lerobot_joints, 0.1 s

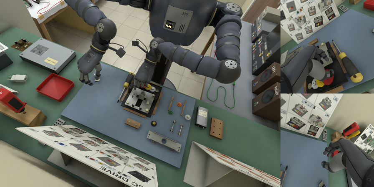R joints 110 59 -109 120 61 -84 93, 518 -283 165, 0 0 -100, 87 -50 0, 20, tips 15 30 124, 24 64 125, 6 65 125, -10 40 66, -21 39 60. L joints 84 5 -102 116 42 -88 113, 394 -108 57, -2 -13 -99, -99 11 0, 19, tips 15 -23 124, 15 -69 124, 6 -44 74, -10 -40 66, -21 -39 59. Torso joints 653. Camera 869 -32 708, -54 -6 -84, -26 96 10
{"right_j1.pos": 110.2, "right_j2.pos": 59.2, "right_j3.pos": -109.2, "right_j4.pos": 120.1, "right_j5.pos": 61.2, "right_j6.pos": -83.9, "right_j7.pos": 92.8, "right_grip.pos": 20, "right_thumb_x.pos": 15.0, "right_thumb_y.pos": 29.6, "right_thumb_z.pos": 124.4, "right_index_x.pos": 24.0, "right_index_y.pos": 64.0, "right_index_z.pos": 125.4, "right_middle_x.pos": 6.1, "right_middle_y.pos": 64.5, "right_middle_z.pos": 125.0, "right_ring_x.pos": -9.8, "right_ring_y.pos": 40.4, "right_ring_z.pos": 66.1, "right_little_x.pos": -21.4, "right_little_y.pos": 39.2, "right_little_z.pos": 59.7, "left_j1.pos": 84.1, "left_j2.pos": 4.6, "left_j3.pos": -101.6, "left_j4.pos": 116.2, "left_j5.pos": 42.2, "left_j6.pos": -87.6, "left_j7.pos": 112.5, "left_grip.pos": 20, "left_thumb_x.pos": 15.3, "left_thumb_y.pos": -22.6, "left_thumb_z.pos": 124.2, "left_index_x.pos": 15.2, "left_index_y.pos": -69.3, "left_index_z.pos": 124.1, "left_middle_x.pos": 6.1, "left_middle_y.pos": -43.8, "left_middle_z.pos": 74.2, "left_ring_x.pos": -10.2, "left_ring_y.pos": -40.4, "left_ring_z.pos": 66.3, "left_little_x.pos": -21.2, "left_little_y.pos": -38.9, "left_little_z.pos": 59.4, "t1.pos": 653.1}

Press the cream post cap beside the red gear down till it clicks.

{"right_j1.pos": 110.2, "right_j2.pos": 59.1, "right_j3.pos": -109.2, "right_j4.pos": 119.5, "right_j5.pos": 61.4, "right_j6.pos": -83.7, "right_j7.pos": 92.4, "right_grip.pos": 21, "right_thumb_x.pos": 15.1, "right_thumb_y.pos": 29.5, "right_thumb_z.pos": 124.4, "right_index_x.pos": 24.0, "right_index_y.pos": 64.1, "right_index_z.pos": 125.5, "right_middle_x.pos": 6.0, "right_middle_y.pos": 64.3, "right_middle_z.pos": 125.8, "right_ring_x.pos": -9.9, "right_ring_y.pos": 40.5, "right_ring_z.pos": 65.6, "right_little_x.pos": -21.0, "right_little_y.pos": 39.4, "right_little_z.pos": 59.1, "left_j1.pos": 82.9, "left_j2.pos": 4.5, "left_j3.pos": -102.5, "left_j4.pos": 114.7, "left_j5.pos": 43.2, "left_j6.pos": -86.2, "left_j7.pos": 111.6, "left_grip.pos": 21, "left_thumb_x.pos": 15.4, "left_thumb_y.pos": -22.6, "left_thumb_z.pos": 124.2, "left_index_x.pos": 15.2, "left_index_y.pos": -72.4, "left_index_z.pos": 126.2, "left_middle_x.pos": 5.7, "left_middle_y.pos": -44.1, "left_middle_z.pos": 74.0, "left_ring_x.pos": -10.2, "left_ring_y.pos": -40.4, "left_ring_z.pos": 66.4, "left_little_x.pos": -21.6, "left_little_y.pos": -38.8, "left_little_z.pos": 59.3, "t1.pos": 651.6}
